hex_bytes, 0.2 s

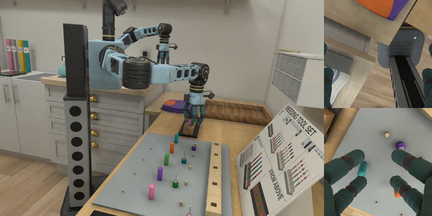R 158 342 945, 0 100 1, 37 1 -93, 29, tips 18 -23 131, 19 23 131, -19 23 131, -19 -22 131. L 15 167 1509, 0 100 0, 21 0 -98, 112, tips 19 66 131, 19 -66 131, -19 -66 131, -19 66 131. Base. Camera 466, 2 29 96, 100 -6 0

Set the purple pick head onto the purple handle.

76391D8F37F4812829BBB8008008008008008008008008008008008008008057FF800800800000800800800800800800800800800800800800800800800
